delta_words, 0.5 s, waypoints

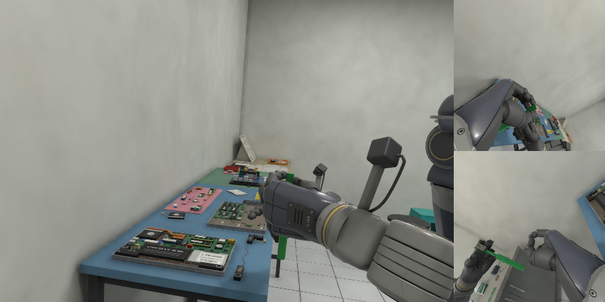R 124 205 585, -18 1 -98, -98 5 18, 0, tips 33 78 95, 29 110 121, 5 40 64, -10 37 59, -22 37 54. L 110 100 499, 17 -7 98, 99 0 -17, 7, tips 15 -35 124, 24 -57 126, 6 -57 125, -10 -43 56, -22 -42 51. Base. Camera 404, 1 11 99, 100 -7 0

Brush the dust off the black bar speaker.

R left 1 down 1 away 3 tipaway 0t500501501i500500500m500500500r500501501l501500500 L left 2 down 1 away 4 tipaway 0 close 7t504470487i496517492m499514493r500500500l501500500 B483520501
